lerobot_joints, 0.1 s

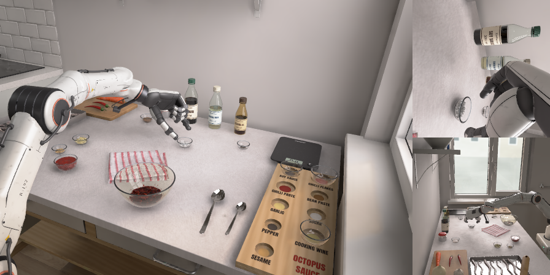R joints -18 42 60 -76 70 5, 839 45 68, 1 -71 -71, 100 0 1, 47, tips 22 19 177, 21 113 178, 9 62 105, -14 57 94, -31 55 85. Torso joints 285. Base. Camera -87 -526 568, 81 40 -44, 46 -88 5
{"j1.pos": -18.1, "j2.pos": 41.8, "j3.pos": 59.6, "j4.pos": -76.4, "j5.pos": 70.0, "j6.pos": 5.4, "grip.pos": 35, "thumb_x.pos": 21.7, "thumb_y.pos": 19.1, "thumb_z.pos": 176.7, "index_x.pos": 21.4, "index_y.pos": 113.5, "index_z.pos": 177.9, "middle_x.pos": 9.0, "middle_y.pos": 61.9, "middle_z.pos": 105.3, "ring_x.pos": -13.8, "ring_y.pos": 57.3, "ring_z.pos": 94.1, "little_x.pos": -30.5, "little_y.pos": 55.3, "little_z.pos": 85.0, "t1.pos": 285.2, "forward.pos": 0.0, "left.pos": 0.0, "turn_left.pos": 0.0}

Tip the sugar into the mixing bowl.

{"j1.pos": -18.1, "j2.pos": 41.8, "j3.pos": 59.6, "j4.pos": -76.4, "j5.pos": 69.9, "j6.pos": 5.4, "grip.pos": 35, "thumb_x.pos": 21.6, "thumb_y.pos": 18.8, "thumb_z.pos": 176.7, "index_x.pos": 21.3, "index_y.pos": 113.1, "index_z.pos": 178.0, "middle_x.pos": 9.0, "middle_y.pos": 61.9, "middle_z.pos": 105.7, "ring_x.pos": -14.3, "ring_y.pos": 57.3, "ring_z.pos": 93.9, "little_x.pos": -30.2, "little_y.pos": 55.6, "little_z.pos": 84.8, "t1.pos": 285.2, "forward.pos": 0.0, "left.pos": -0.1, "turn_left.pos": 0.0}
